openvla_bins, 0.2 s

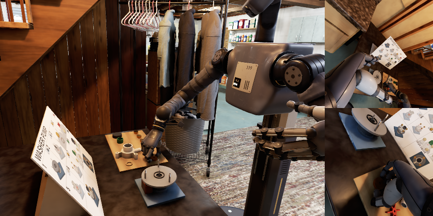R -41 239 953, -3 96 29, -52 23 -83, 23, tips 16 20 107, 17 73 107, 6 43 75, -10 40 67, -22 39 60. L 231 24 423, -50 -16 85, 77 -52 36, 96, tips 15 12 123, 21 -106 124, 4 -106 125, -13 -107 122, -28 -104 102. Base. Camera 1281, 3 -96 -29

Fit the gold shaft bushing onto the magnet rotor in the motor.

128 128 129 128 128 128 49 128 128 128 128 126 128 128 128 128 128 128 128 128 128 128 128 128 128 128 128 128 255 128 128 128 128 128 128 128 128 128 128 128 128 128 128 128 128 128 128
